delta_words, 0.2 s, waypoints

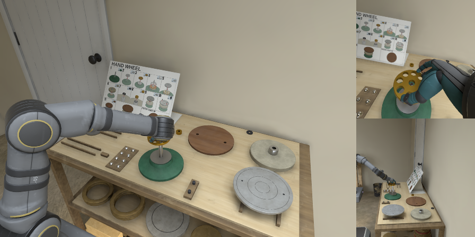R -64 526 680, -44 82 36, 63 0 78, 46, tips 14 2 104, 13 84 102, 5 38 53. Base. Camera 701, 1 55 84, 100 -2 0

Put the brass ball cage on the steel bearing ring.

R right 2 down 3 away 5 tipnear 1 close 15t500512498i501477500m500500501 B500500500
